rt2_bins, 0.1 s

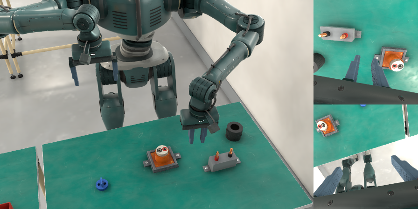R 378 -175 291, 0 0 -100, 0 -100 0, 110. L 541 116 120, 0 0 -100, -5 -100 0, 26. Base. Camera 1252 -157 958, -72 14 -67, 20 98 -1

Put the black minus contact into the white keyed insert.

0 128 128 128 128 128 128 0 132 142 127 128 129 102 195 128 128 128
